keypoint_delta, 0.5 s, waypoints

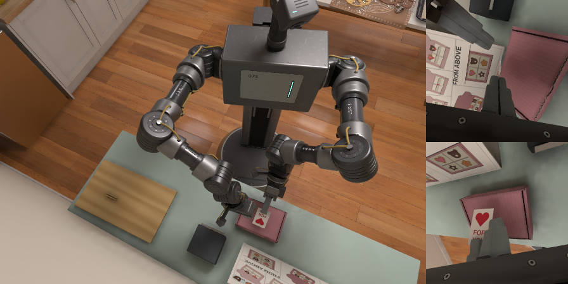R 59 1041 194, 33 92 -18, -85 38 37, 0. L 127 1048 213, -30 64 -70, 25 77 59, 0. Base. Camera 1181, -6 90 43, 100 7 0

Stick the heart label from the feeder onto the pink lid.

R533513487499501501499501501 L502525502498496498500503503 B500500500
